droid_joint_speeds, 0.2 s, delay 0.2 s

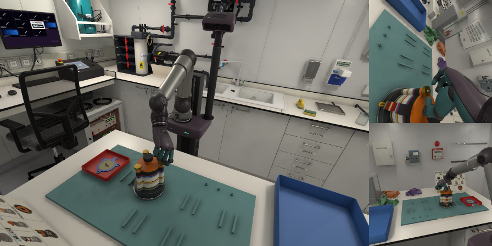R joints -28 24 -21 90 44 37 -86, 614 171 178, 30 -16 -94, 47 88 0, 20, tips 16 23 107, 17 72 107, 6 44 74, -10 41 66, -21 39 60. Torso joints 695. Base. Camera 1087 473 661, -81 -35 -47, -43 90 6

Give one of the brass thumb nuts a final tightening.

[0.00, 0.00, 0.01, 0.01, 0.01, -0.01, -0.01, 0.80, 0.000, 0.000, 0.000, 0.000, 0.000, 0.000, 0.000, 0.000, 0.000, 0.000, 0.000, 0.000, 0.000, 0.000, 0.000, 0.000, 0.000, 0.000, 0.00]
